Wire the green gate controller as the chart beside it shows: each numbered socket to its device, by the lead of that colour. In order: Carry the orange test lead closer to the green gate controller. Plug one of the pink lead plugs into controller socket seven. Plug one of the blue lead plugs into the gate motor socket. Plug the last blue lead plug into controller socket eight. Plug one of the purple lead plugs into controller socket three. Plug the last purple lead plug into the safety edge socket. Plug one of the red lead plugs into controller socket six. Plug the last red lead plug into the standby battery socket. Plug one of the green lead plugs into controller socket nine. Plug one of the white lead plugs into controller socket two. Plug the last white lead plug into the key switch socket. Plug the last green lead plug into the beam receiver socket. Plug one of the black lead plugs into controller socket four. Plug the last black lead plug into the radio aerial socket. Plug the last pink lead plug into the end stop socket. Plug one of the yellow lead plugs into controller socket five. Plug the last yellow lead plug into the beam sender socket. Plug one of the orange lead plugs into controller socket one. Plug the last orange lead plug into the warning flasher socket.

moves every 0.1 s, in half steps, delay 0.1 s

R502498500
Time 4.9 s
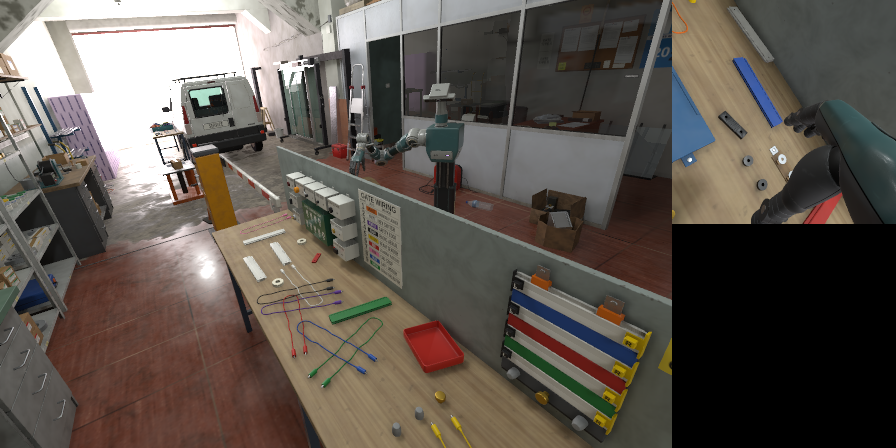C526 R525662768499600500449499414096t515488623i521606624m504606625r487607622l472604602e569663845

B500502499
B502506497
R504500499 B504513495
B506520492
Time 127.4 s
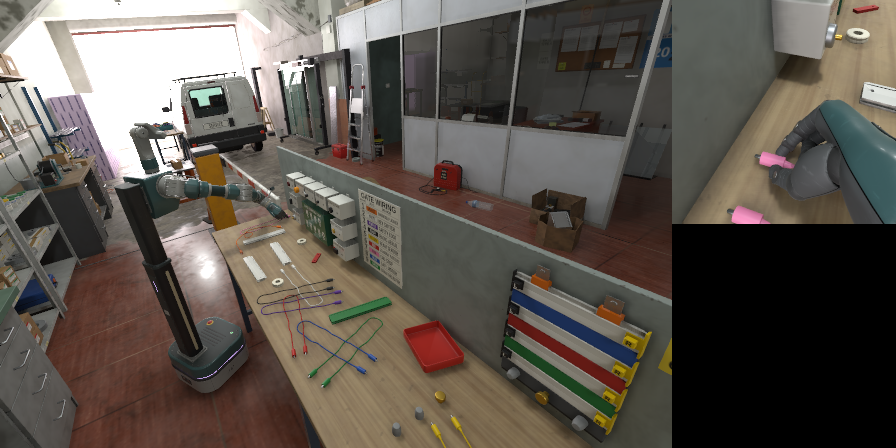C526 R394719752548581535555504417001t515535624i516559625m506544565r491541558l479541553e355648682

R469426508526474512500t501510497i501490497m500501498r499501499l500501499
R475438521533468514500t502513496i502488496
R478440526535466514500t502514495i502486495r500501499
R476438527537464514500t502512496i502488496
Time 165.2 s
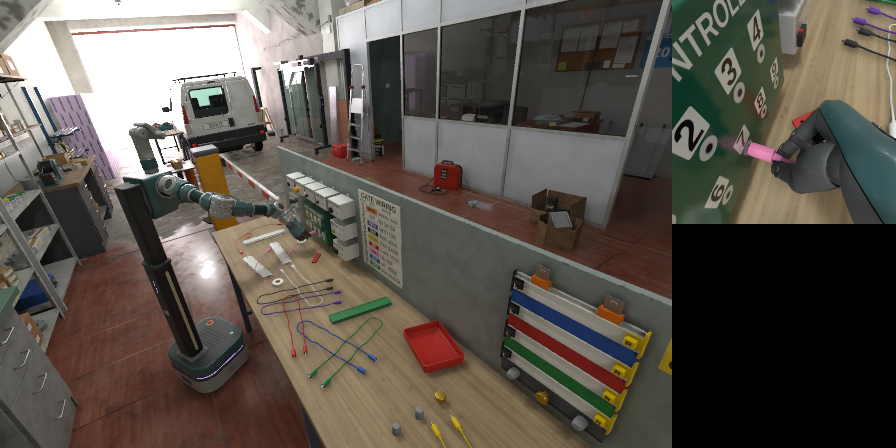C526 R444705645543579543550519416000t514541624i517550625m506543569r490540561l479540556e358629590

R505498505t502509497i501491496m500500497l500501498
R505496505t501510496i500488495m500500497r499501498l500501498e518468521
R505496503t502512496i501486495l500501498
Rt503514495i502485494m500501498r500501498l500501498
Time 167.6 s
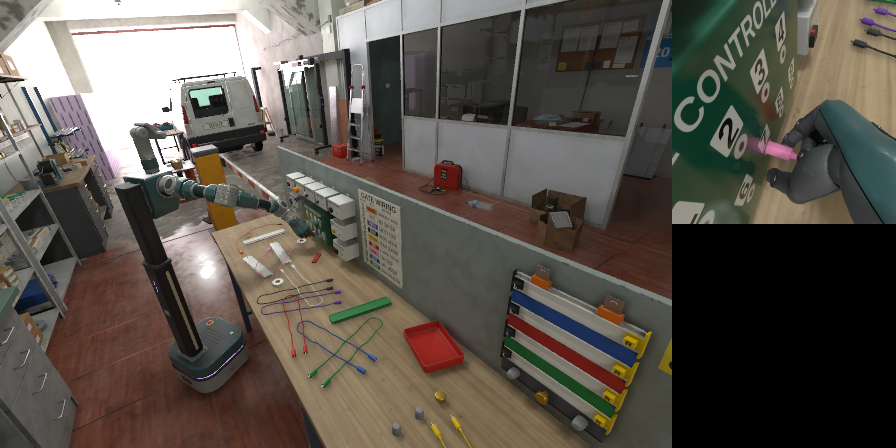C526 R447703649543579544550520416010t515529624i515565625m506544570r490540564l479540557e363620597

R465452476500500500500m500500502
R459452475m500500502
R457456477m500500502l500500501
R464466478i500499500m500500502
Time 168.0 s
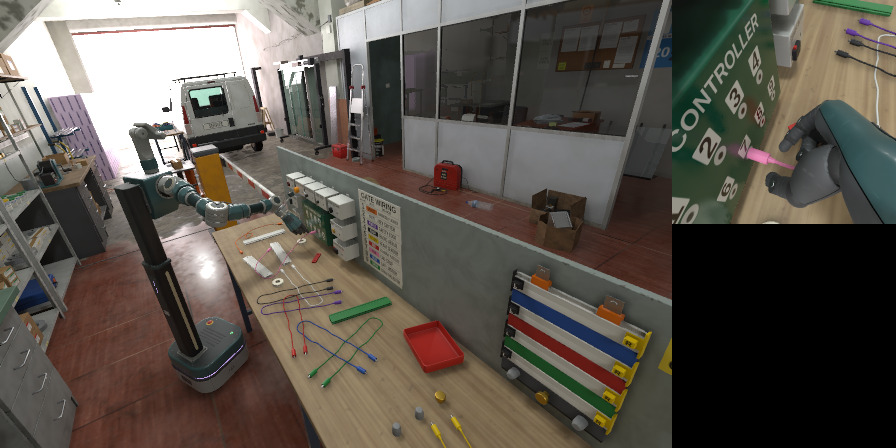C526 R440694644543579544550520415014t515526624i515568625m506543572r490540566l478540558e352636585

R472474483l500499501
R484486491
hold
hold
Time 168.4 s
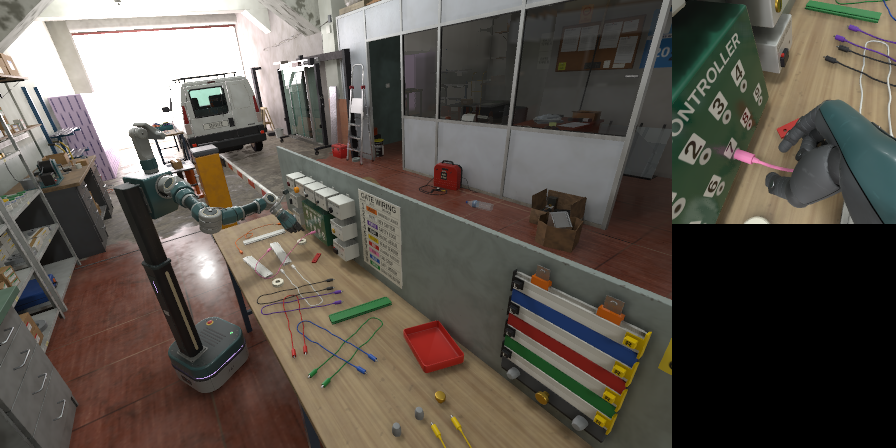C526 R435690640543579544550520416014t515526624i515568625m507543574r490540566l478539559e346640580

hold
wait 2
R498498502
hold
R498500502
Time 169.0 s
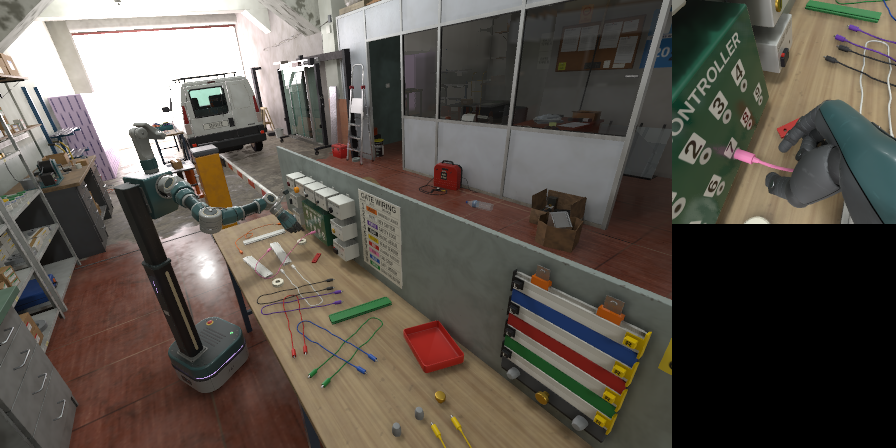C526 R435690641543579544550520415014t515526624i515568625m507543574r490540566l478539560e346640580

hold
hold
hold
R487490496499510494500t500499500i500501500
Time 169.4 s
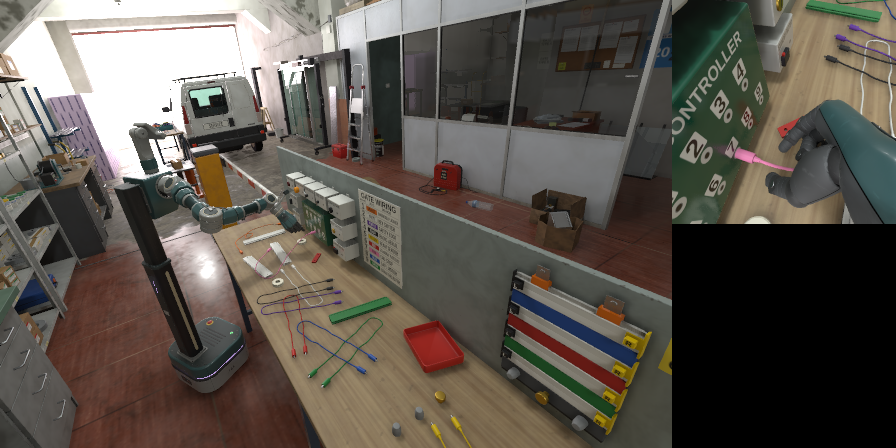C526 R436690641543579544550520415014t515526624i515568625m507543574r490540566l478539560e346640580

R476482492496522491500
R468482493494534491500
R471484495493542493500
R477486498491548497500
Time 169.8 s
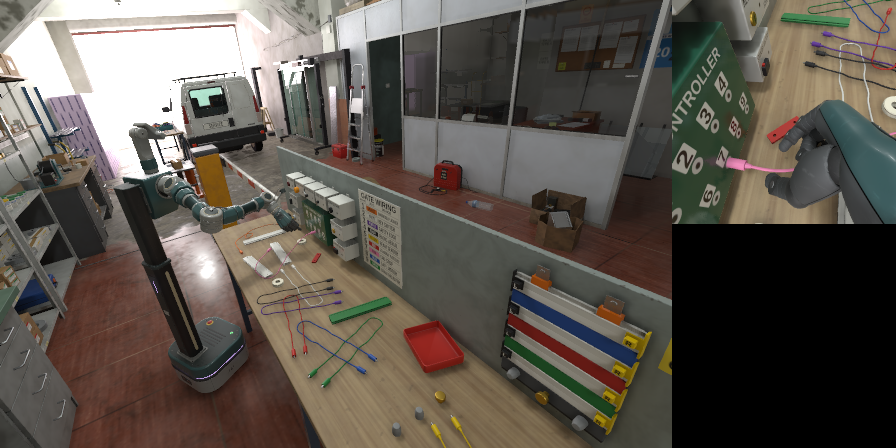C526 R432687639554577533535515407016t515525624i515569625m507543574r490540566l478539560e347640580

R484488499492550501500
R488482500492550503500
R489474498493548505500
R491462494493544505500
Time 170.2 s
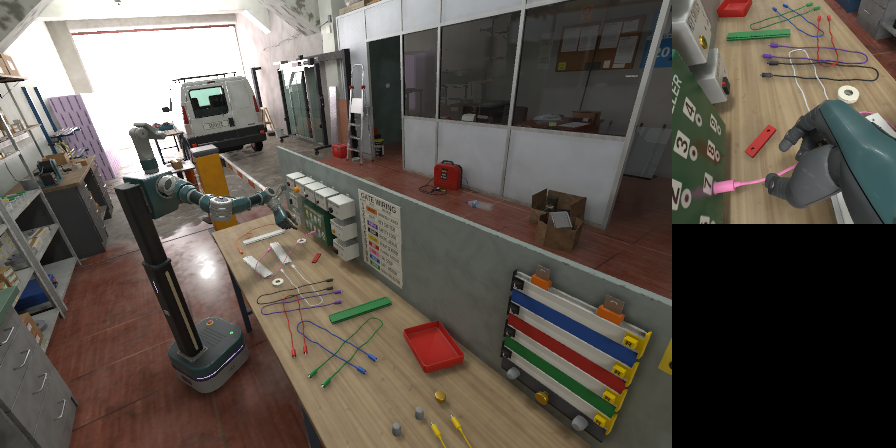C526 R429684638561579508500510400016t515525624i515569625m507543574r490540566l478539560e357632589

R492456491493540505500
R492456491493530505500
R494464491495520505500
R495480493498510502500
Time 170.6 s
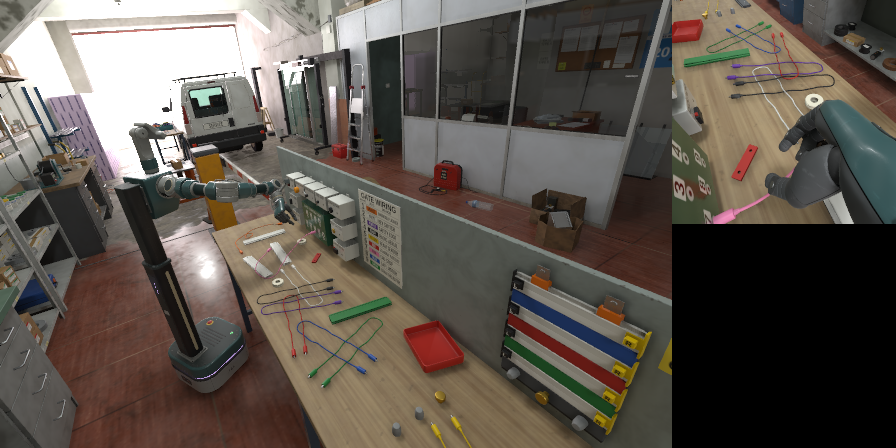C526 R428676636558580488475504403016t515525624i515569625m507543574r490540566l478539560e365616600

hold
R496498499
hold
B500500499
B499498492
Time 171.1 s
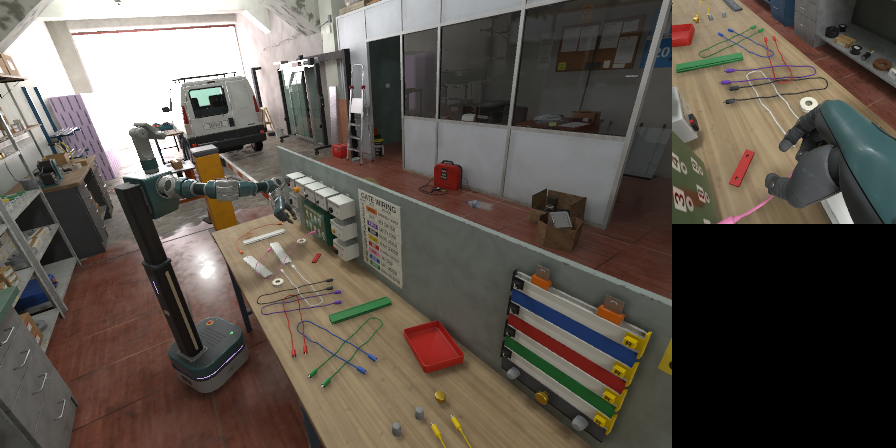C526 R428674635557581487472504404016t515525624i515569625m507543574r490540566l478539560e365614600

B497494479
B495490464
B493486450
B491483438
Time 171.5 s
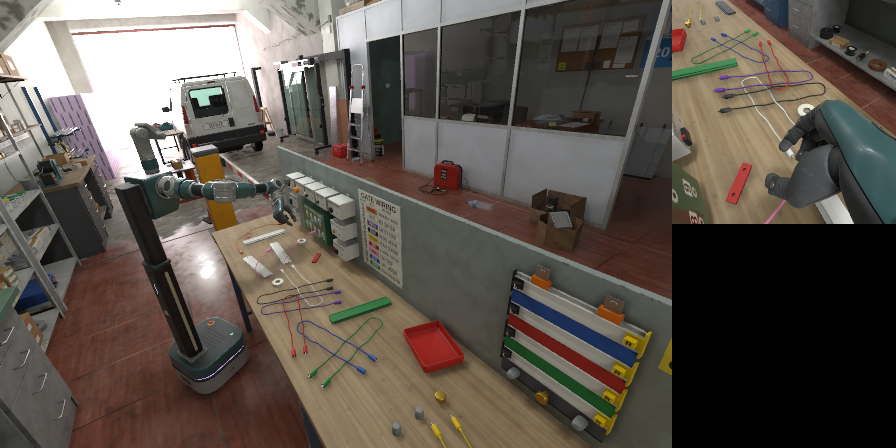C526 R428674624557581483467504406016t515525624i515569625m507543574r490540566l478539560e363615592

R496498499500500500500 B490481430
B489480426
B489480425
B489480428
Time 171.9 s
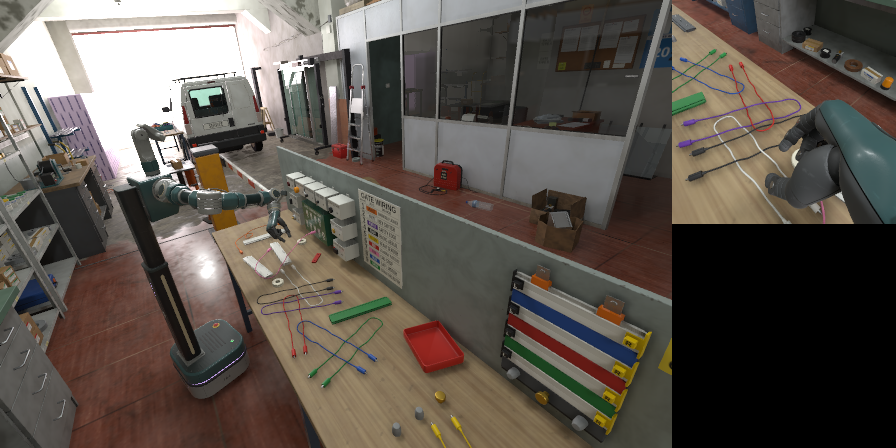C526 R424675581552581473449504414016t515525624i515569625m507543574r490540566l478539560e355614563

B491482434
B492485443
B494488454
B495491468
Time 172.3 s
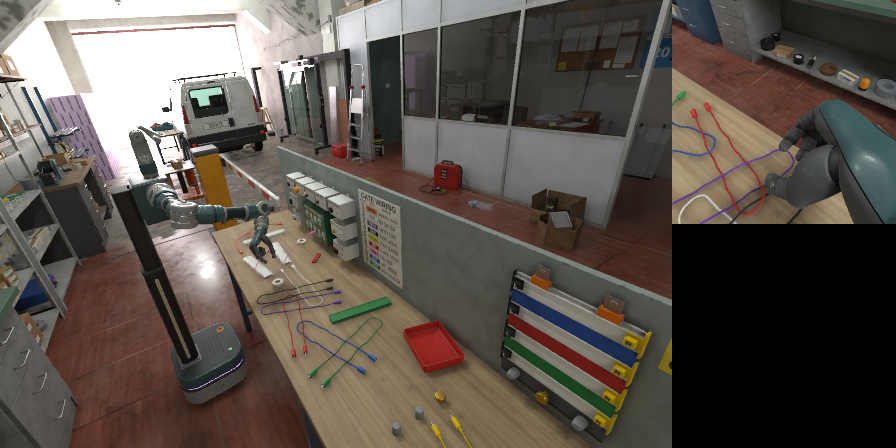C526 R412675539546581463433504426016t515525624i515569625m507543574r490540566l478539560e341614536

B498495484
hold
R498498502 B502497501
B503492501
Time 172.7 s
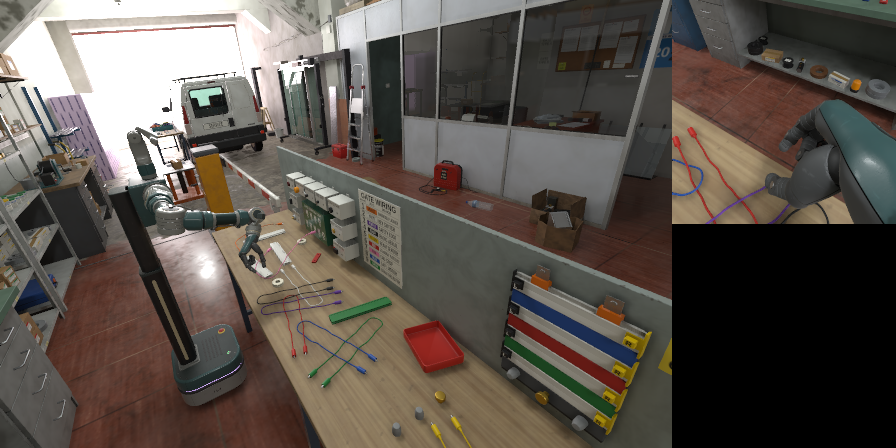C526 R406674527544581461429504430016t515525624i515569625m507543574r490540566l478539560e335614528

B504487500
B504483499
B505479499
B506475500
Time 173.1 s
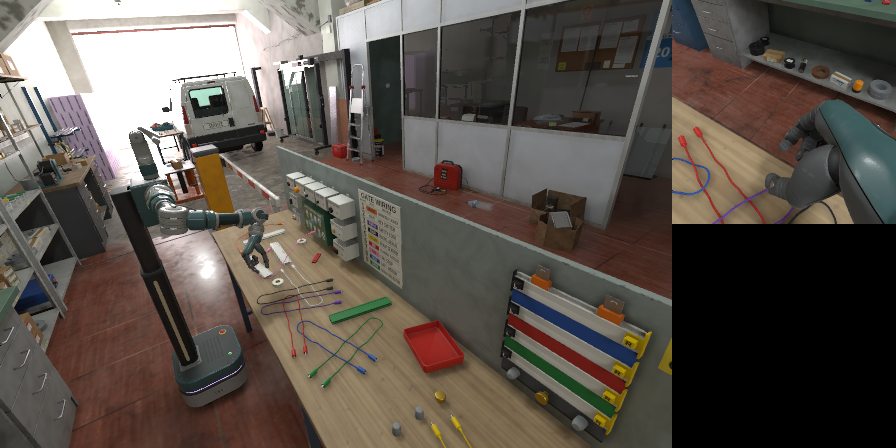C526 R410674524543581460429504430016t515525624i515569625m507543574r490540566l478539560e339614525

B507472500
B508469500
B509466500
B510463501
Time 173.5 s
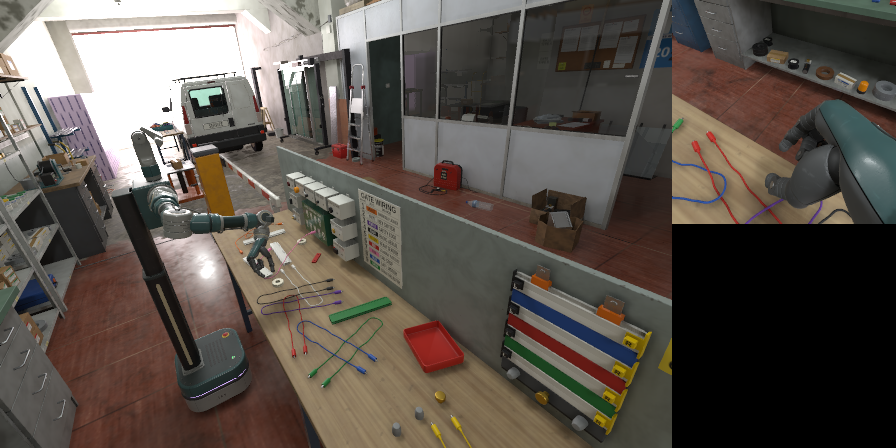C526 R418674516543581460429504430016t515525624i515569625m507543574r490540566l478539560e347614516

B511460501
B512458500
B512456500
B512455500
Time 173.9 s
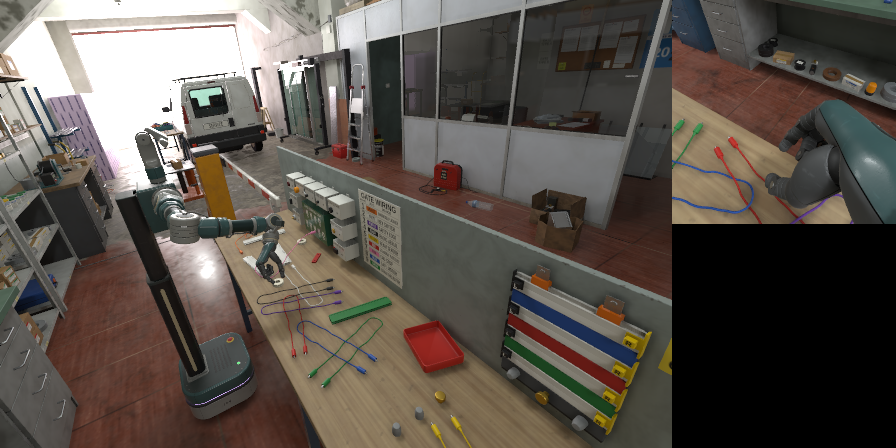C526 R430674504544581460429504430016t515525624i515569625m507543574r490540566l478539560e359614504

B512454500
B512453500
B513452500
B513451501
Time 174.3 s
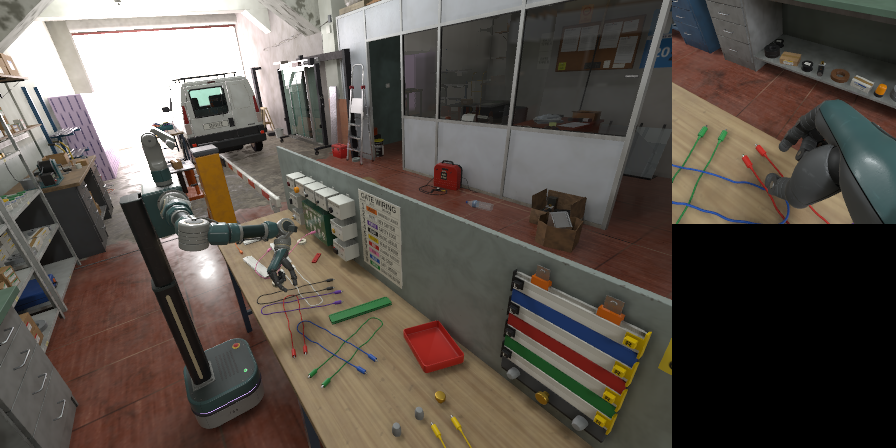C526 R444674490544581460429504430016t515525624i515569625m507543574r490540566l478539560e373614490

B513452501
B513453501
B512454500
B512455500
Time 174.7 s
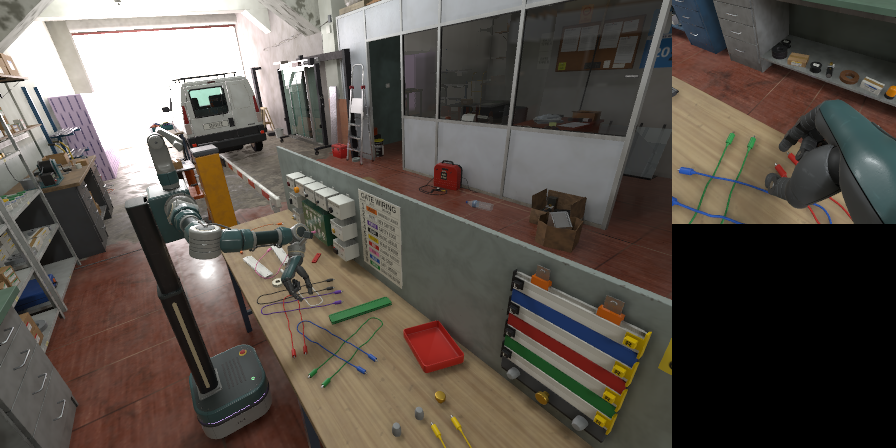C526 R459675475544581461429504429016t515525624i515569625m507543574r490540566l478539560e388614475

B511456500
B511458500
B510461500
B510464500
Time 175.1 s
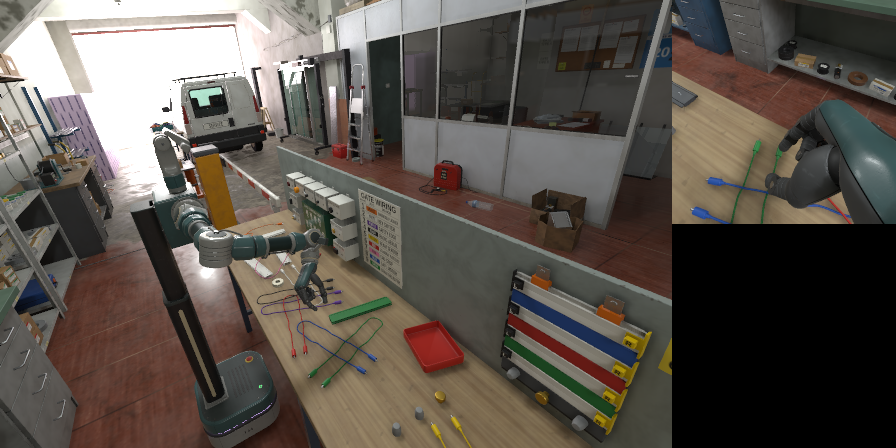C526 R473674461544581461429504429016t515525624i515569625m507543574r490540566l478539560e401614461

B509466500
B509469500
B507473501
B506477501
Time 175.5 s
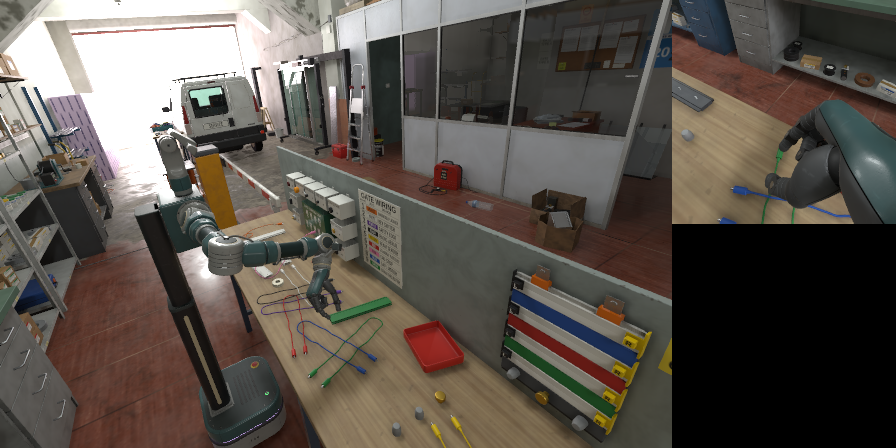C526 R483674451544581461429504429016t515525624i515569625m507543574r490540566l478539560e412614451

B505480500
B505484500
B504488500
B502492500
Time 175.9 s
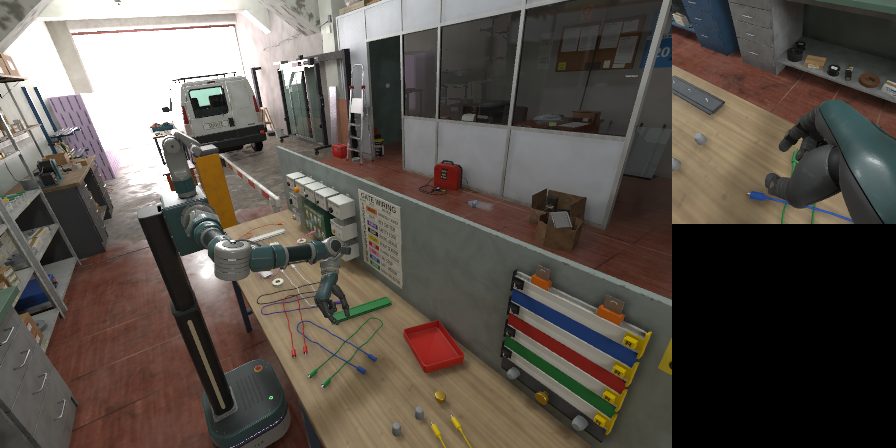C526 R489674444544581461429504429016t515525624i515569625m507543574r490540566l478539560e418614444

hold
hold
hold
hold
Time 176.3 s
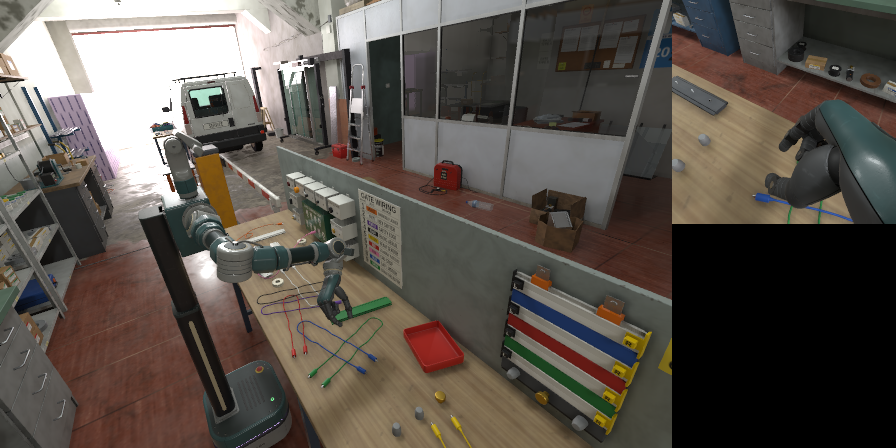C526 R491674443544581461429504429016t515525624i515569625m507543574r490540566l478539560e419614443

hold
R510496523500490500500
R521492547500476500500
R526482577502464498500
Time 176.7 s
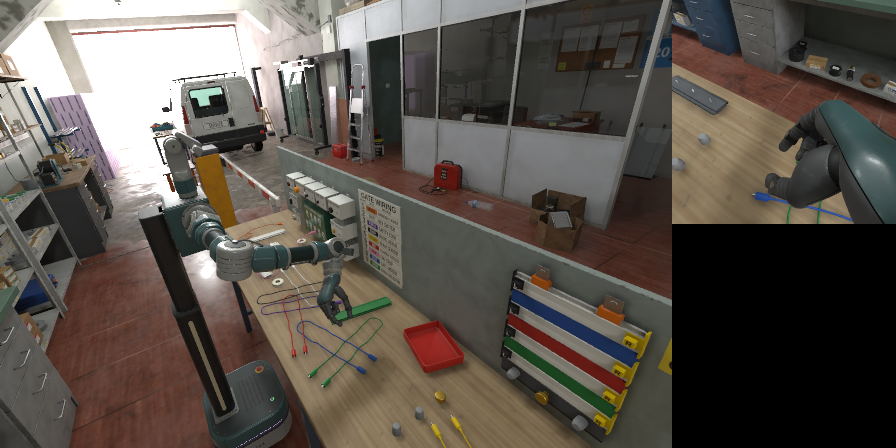C526 R492674444545581462431504428016t515525624i515569625m507543574r490540566l478539560e420613444

R523476593507456495500
R512466599512454490500
R499460596516454487500
R484452592522458486500
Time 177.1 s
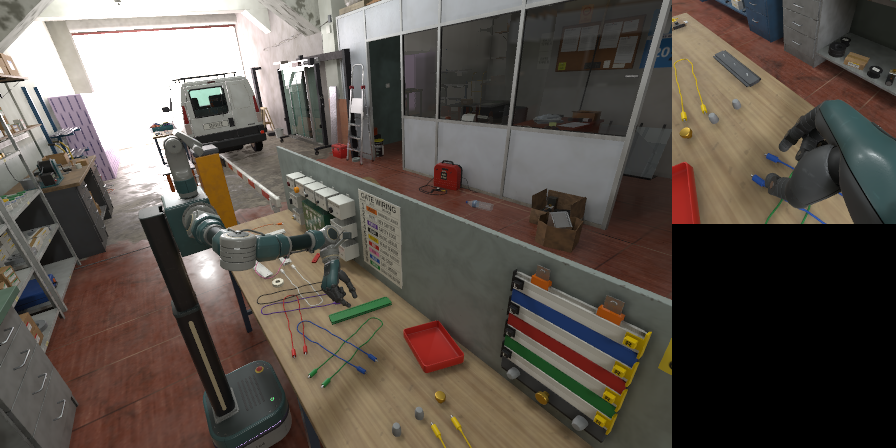C526 R497670463556580480455509411016t515525624i515569625m507543574r490540566l478539560e422609445

R473450590528460487500e459594473
R465446590530462486500
R461446586532464488500
R461444588535466492500
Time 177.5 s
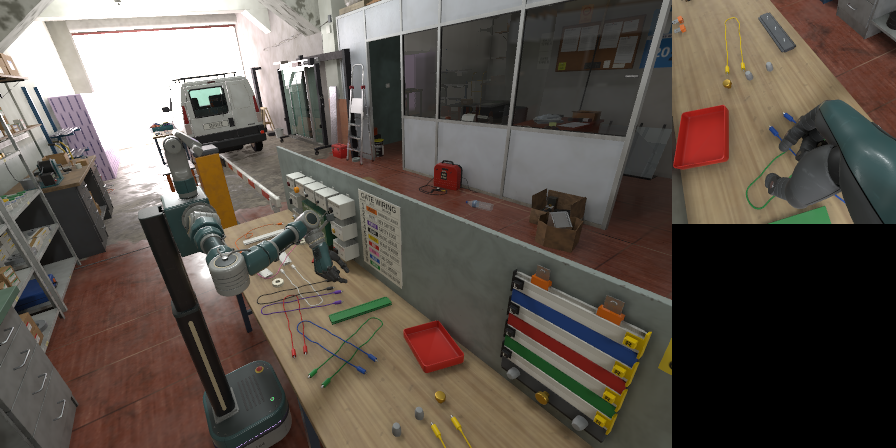C526 R493660483565575512484529406016t515525624i515569625m507543574r490540566l478539560e414625440

R461446588536466496500
R464446592536466500500
R468448595535466502500
R478454591529466505500
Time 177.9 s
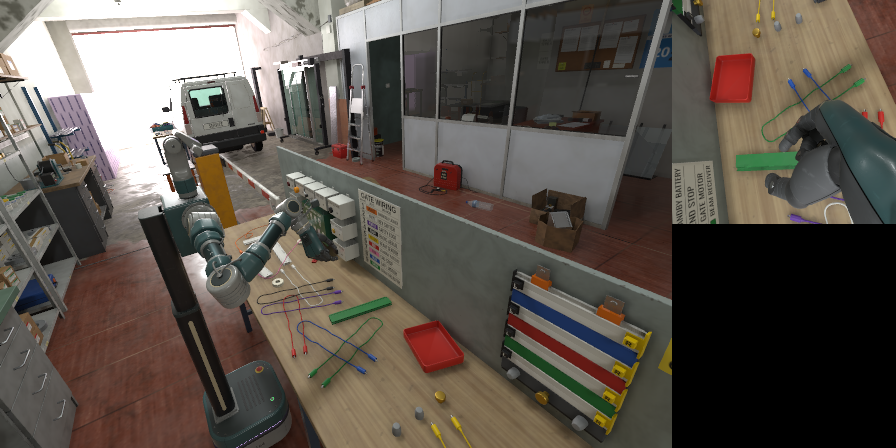C526 R485648503560565546508552415016t515525624i515569625m507543574r490540566l478539560e412633440

R485462584525470506500
R492472567519478507500
R496482545513484506500
R498490523
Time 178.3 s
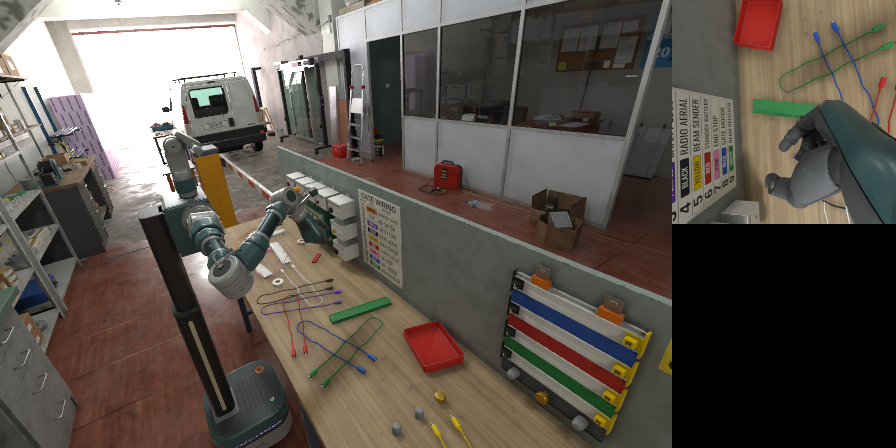C526 R481640521546557568522567429016t515525624i515569625m507543574r490540566l478539560e415625441

hold
hold
hold
R497512484500510502500
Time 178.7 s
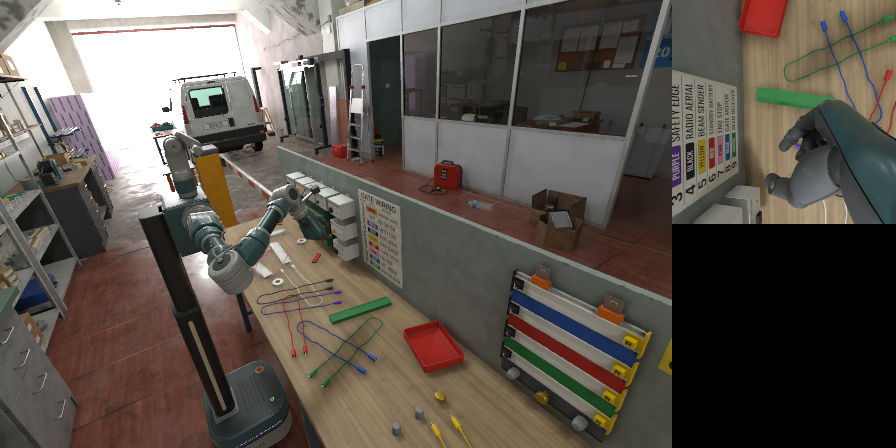C526 R481639523543556571523569432016t515525624i515569625m507543574r490540566l478539560e416622441

R496528466501522504500
R500550445501536508500
R506564430497542509500e476566500
R515572422491544508500e475548498
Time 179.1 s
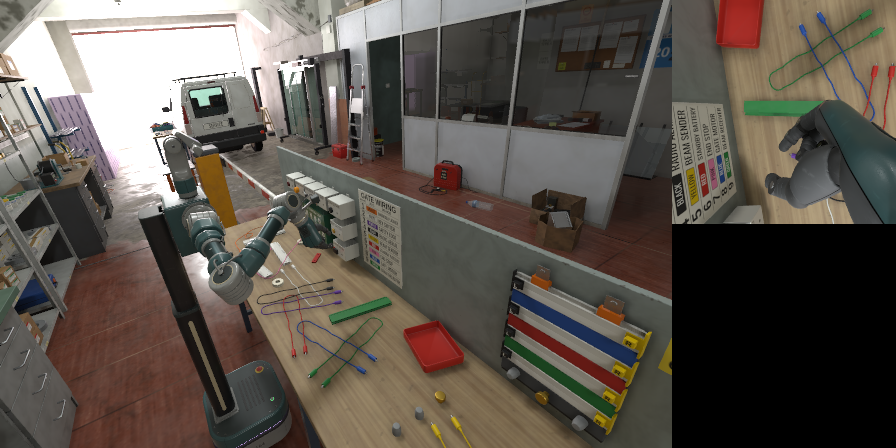C526 R482646514553557563508570429016t515525624i515569625m507543574r490540566l478539560e414631441

R521576423487542508500
R527578426483538507500
R530578428479534508500
R530578428475530509500
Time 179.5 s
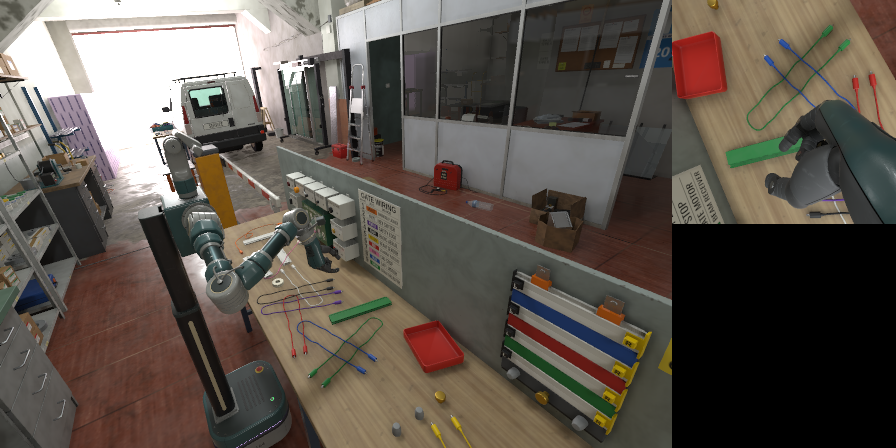C526 R488663497564565540483563424016t515525624i515569625m507543574r490540566l478539560e410638440

R528576430473528511500
R525572433475524510500
R519564438477520508500e538402507
R513552447479516508500e544374521
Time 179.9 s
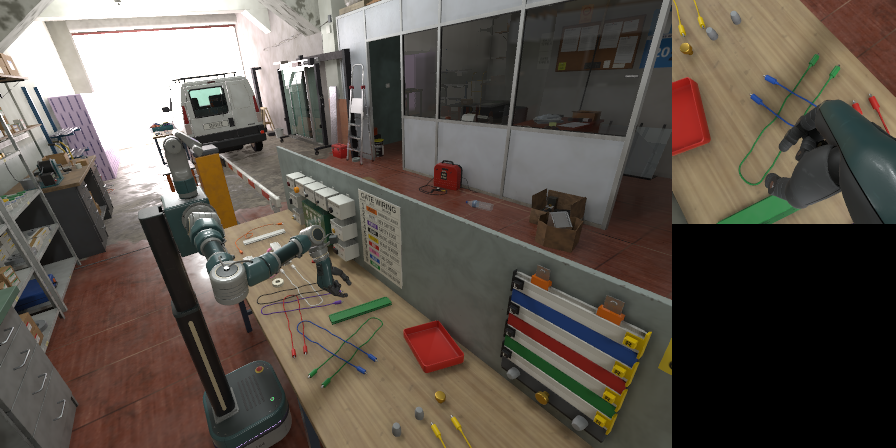C526 R494679481564575515464547419016t515525624i515569625m507543574r490540566l478539560e413630440

R506544454481514507500e548382532
R504550442479514510500
R501566429474516513500
R494572420472516513500
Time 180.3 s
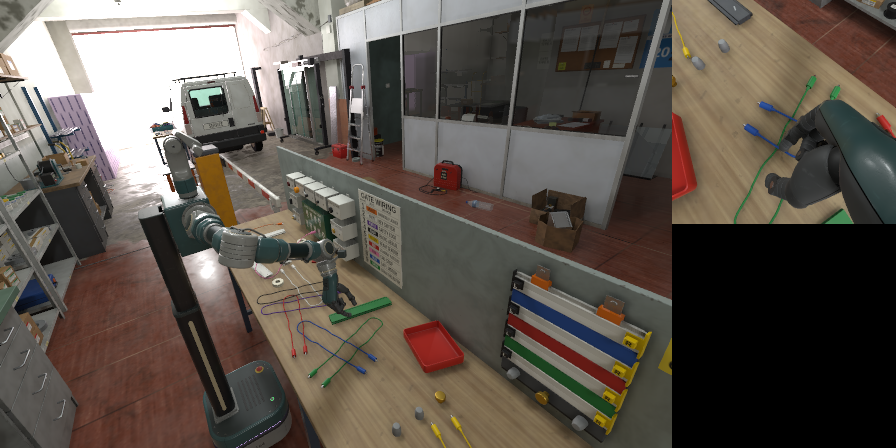C526 R496691469560580496453531418016t515525624i515569625m507543574r490540566l478539560e423607446

R483572418472516513500
R473562419473514511500
R469552430477510508500
R472536448483508507500
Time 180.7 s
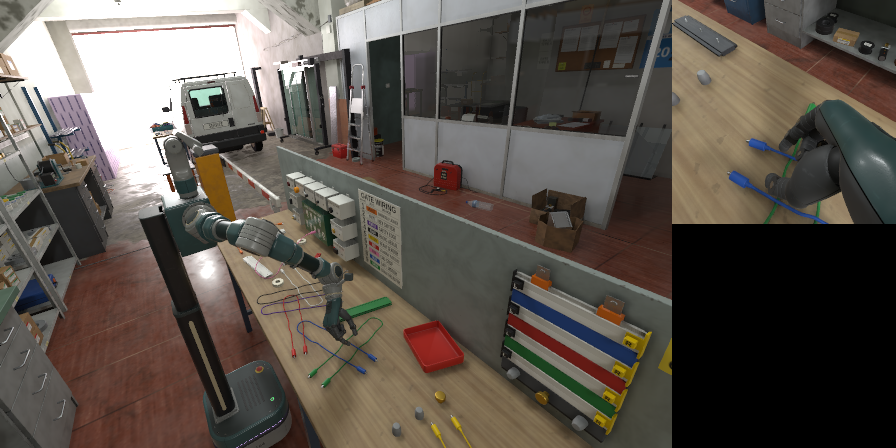C526 R493705451552581474442511419016t515525624i515569625m507543574r490540566l478539560e434605457

R478524465489504506500
R487510482494502503500
R493502493
hold
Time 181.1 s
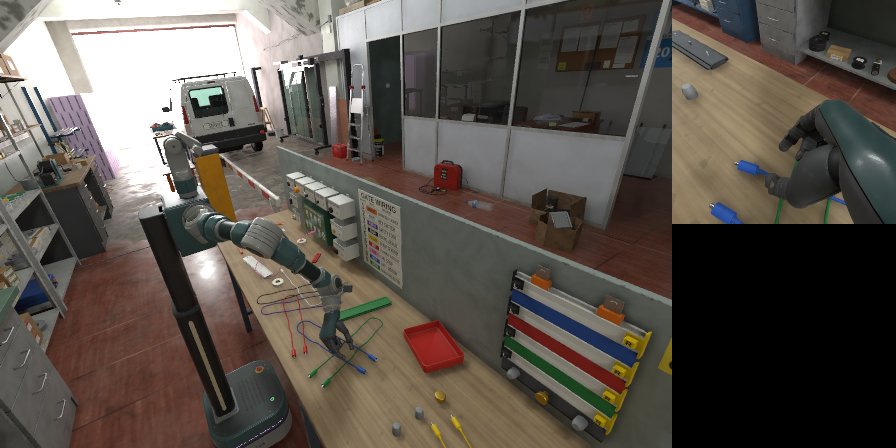C526 R490710444549581467440503420016t515525624i515569625m507543574r490540566l478539560e437607460

hold
R492482503500496500500
R485466505498490502500
R475462509497480505500e457492455
R468466512495474507500e453492454
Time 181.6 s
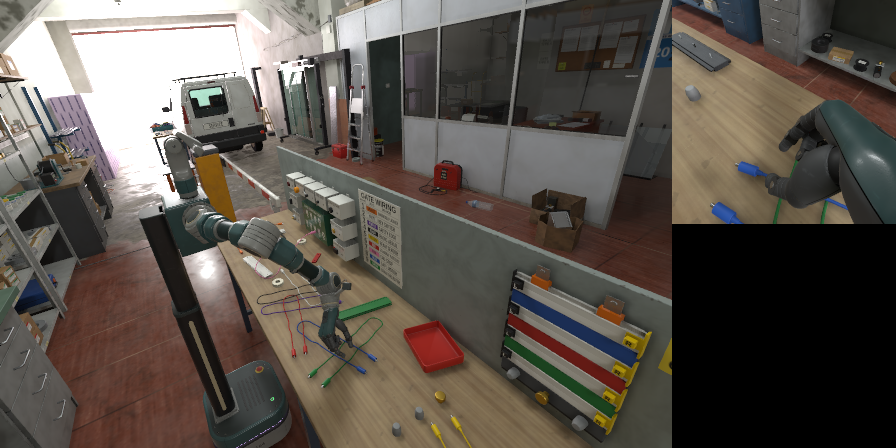C526 R489707445549581468442503418016t515525624i515569625m507543574r490540566l478539560e434606457

R464470515495470507500e456488461
R464470517495468507500
R464470517495468507500
R466470514495470507500
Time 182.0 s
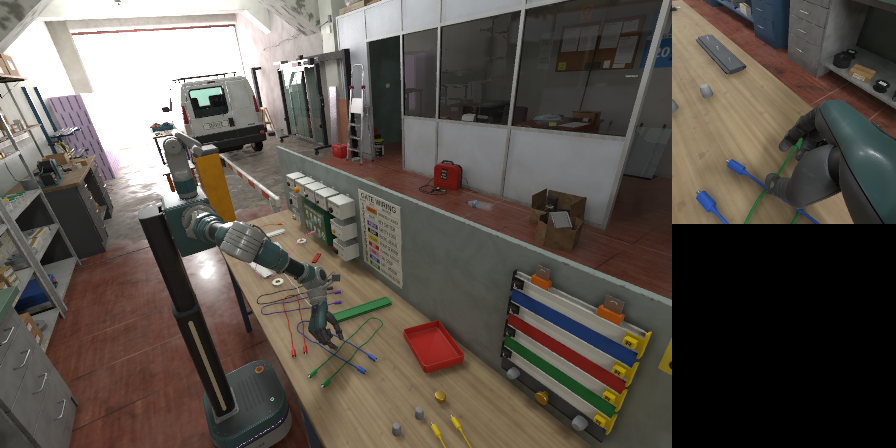C526 R482701447551583476461497408016t515525624i515569625m507543574r490540566l478539560e426602449

R469476510495476505500
R477482506496484503500
R486490502498492502500
hold
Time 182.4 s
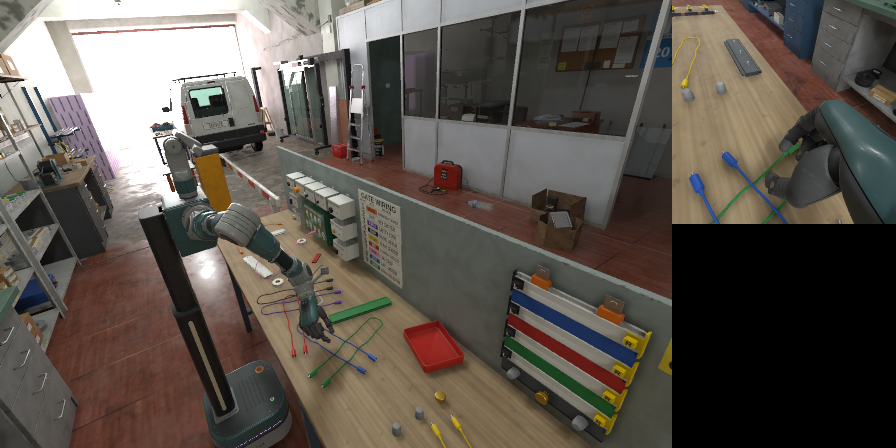C526 R477696450551584482478493403016t515525624i515569625m507543574r490540566l478539560e425591453

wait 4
R496498501
hold
hold
R489482494506500501500
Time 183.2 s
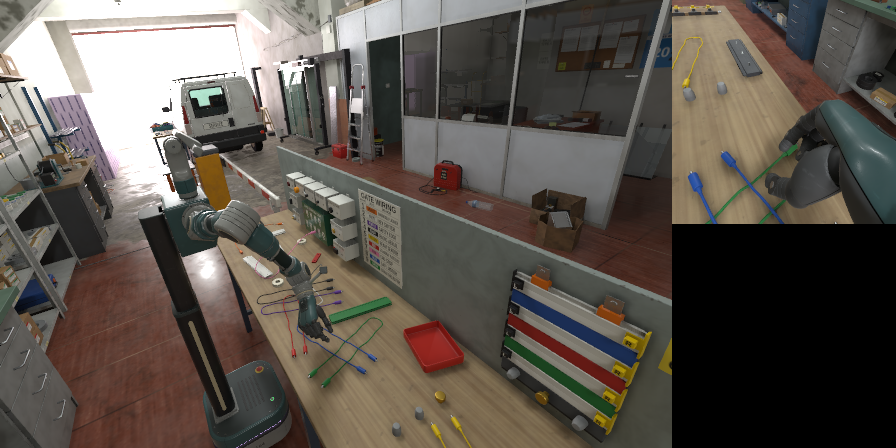C526 R476695450551584483479493402016t515525624i515569625m507543574r490540566l478539560e425590453

R477464486512502500500
R465442474522506496500
R455438463529508491500
R460456456531510478500
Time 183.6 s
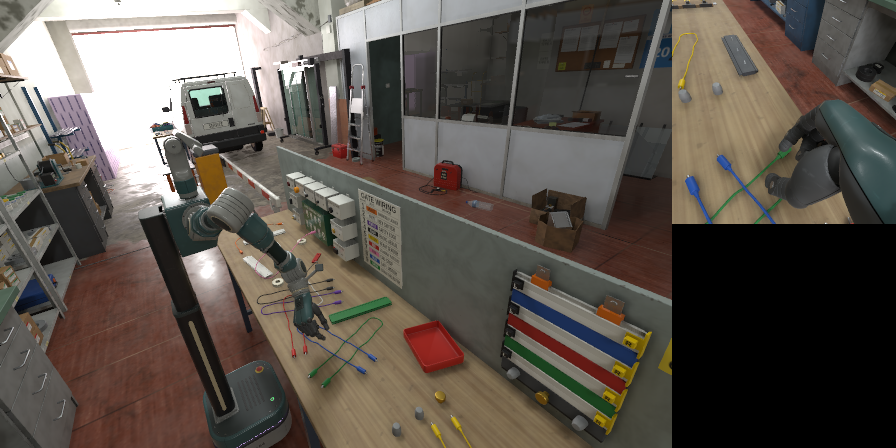C526 R473689447551585489477501403016t515525624i515569625m507543574r490540566l478539560e420578455

R473492460529514468500
R499540472518518464500
R528572487506522464500
R552590505494526477500
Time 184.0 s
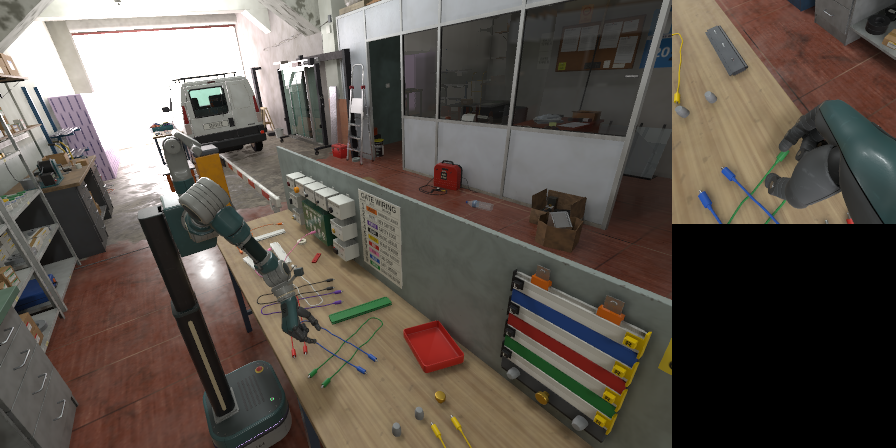C526 R468686439567574499471525408016t515525624i515569625m507543574r490540566l478539560e408574450

R564588517486528492500
R563570523486528511500
R555550525486528523500
R545532522489524528500
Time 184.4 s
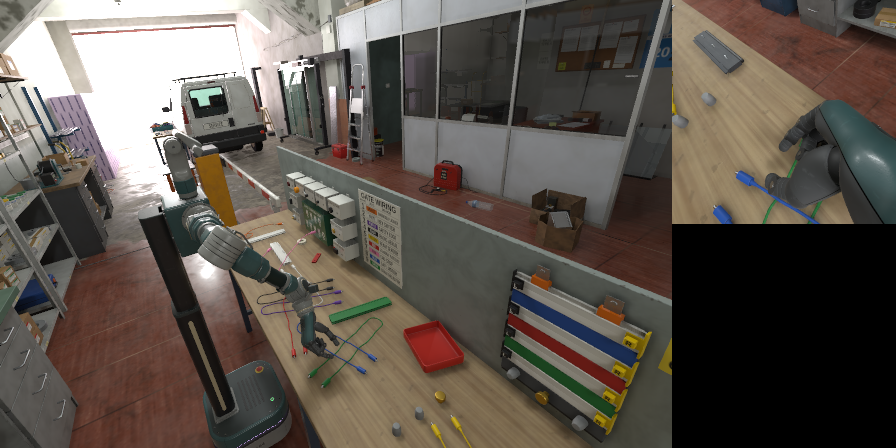C526 R481704440570569482456522413016t515525624i515569625m507543574r490540566l478539560e415606441

R536522520493520528500
R527512513496514523500
R516508511497510517500
R507502507
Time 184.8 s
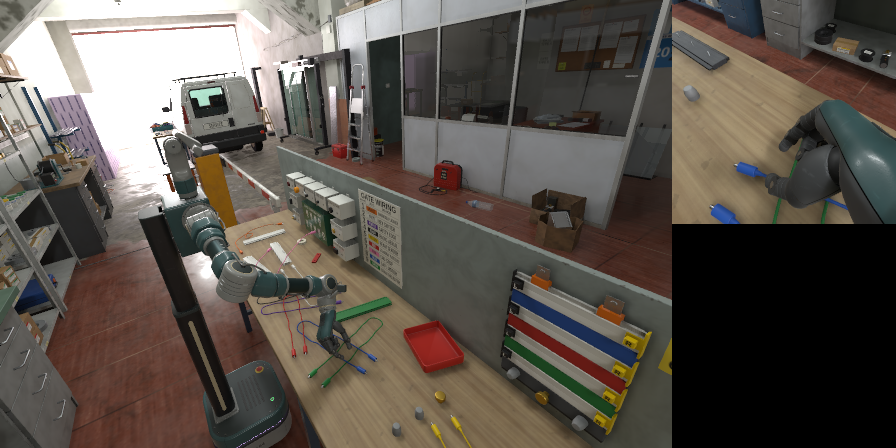C526 R489709444552580468441507420016t515525624i515569625m507543574r490540566l478539560e417633443

hold
hold
hold
hold
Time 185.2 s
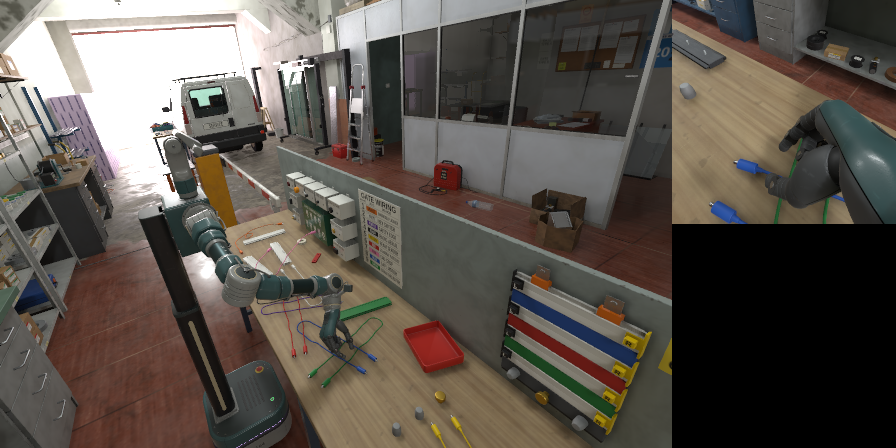C526 R490710444548581467439504421016t515525624i515569625m507543574r490540566l478539560e418637445

R518518485t500502500i500498500
R535540469498500500500t500504499i500497499l501500500
R539556469t500502500i500499500
R530558476t500503500i500498500
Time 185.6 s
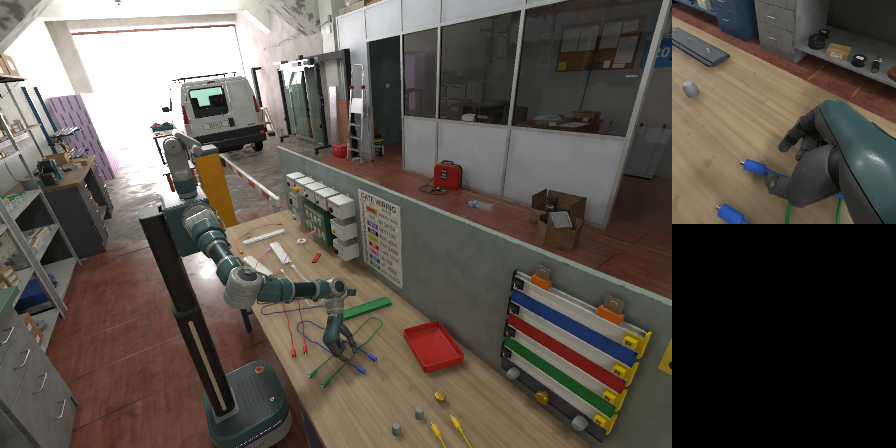C526 R493714441548581466439503421013t515527624i515567625m507543574r490540566l478539560e419641447

R514538489t500506499i500494499m500500498r500501498l500500498
R504512497t500499500i500499500m499500500r500501500l500500501
Rm500500501r500500501l500500501
Rl500500501
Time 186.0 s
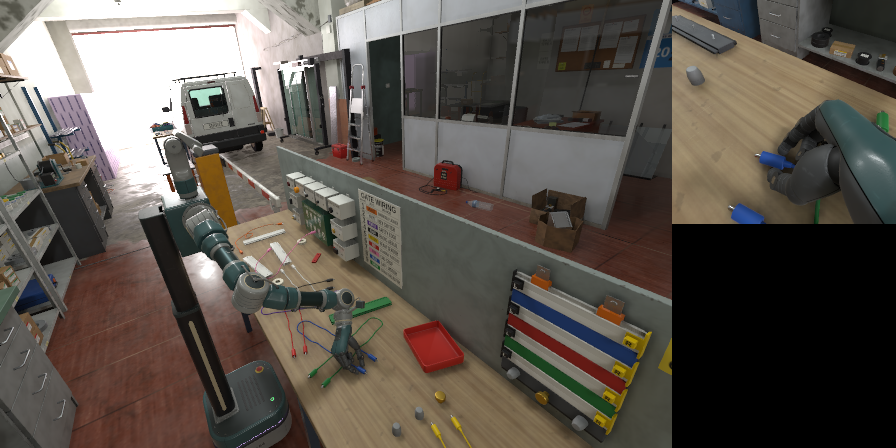C526 R498722438548581466439503421007t515531624i515564624m506543573r490541565l479539559e421648451

hold
R496500501
R496502501
R496502501
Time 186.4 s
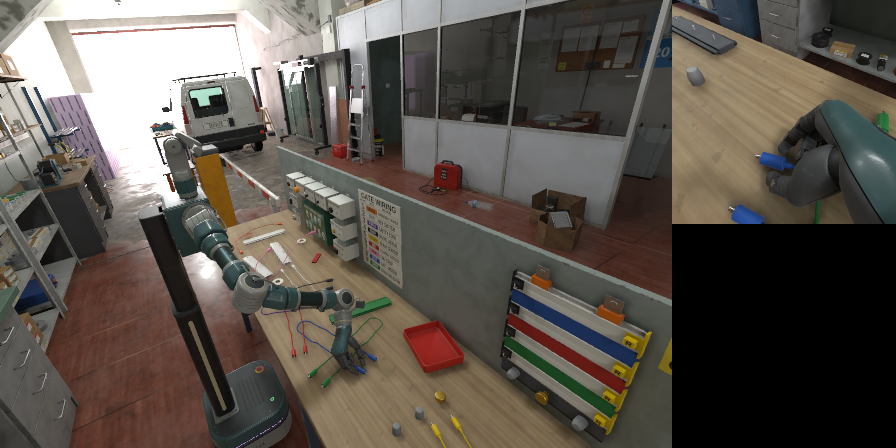C526 R498722438548581466439503421012t515527624i515566625m507543574r490540566l479539560e421648451

R496502501
hold
R498504502
Ri499501500
R498502502t500503500i499500500
